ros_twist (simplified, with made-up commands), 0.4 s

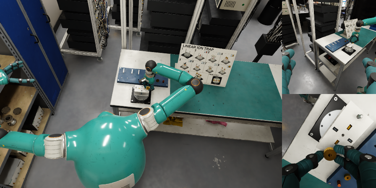R 357 -374 121, 0 -1 -100, 96 28 0, 18, tips 0 -18 145, 12 17 146, -12 17 146. L 419 318 450, 35 -87 -34, -92 -38 2, 126, tips 0 75 145, 12 -74 147, -12 -74 147. Base. Camera -393 -2 1272, 51 -22 -83, -32 -95 5

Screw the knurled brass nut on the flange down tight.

right_twist: {linear: {x: 0.001, y: 0.004, z: -0.001}, angular: {x: 0.00, y: -0.03, z: -2.05}}
right_gripper: {position: 0.002}
right_thumb: {thumb_x: 0.000, thumb_y: -0.002, thumb_z: 0.003}
right_index: {index_x: 0.000, index_y: 0.000, index_z: 0.001}
right_middle: {middle_x: 0.000, middle_y: 0.000, middle_z: 0.000}
left_twist: {linear: {x: 0.000, y: 0.000, z: 0.000}, angular: {x: 0.00, y: 0.00, z: 0.00}}
left_gripper: {position: 0.126}
left_thumb: {thumb_x: 0.000, thumb_y: 0.000, thumb_z: 0.000}
left_index: {index_x: 0.000, index_y: 0.000, index_z: 0.000}
left_middle: {middle_x: 0.000, middle_y: 0.000, middle_z: 0.000}
cmd_vel: {linear: {x: 0.000, y: 0.000}, angular: {z: 0.000}}
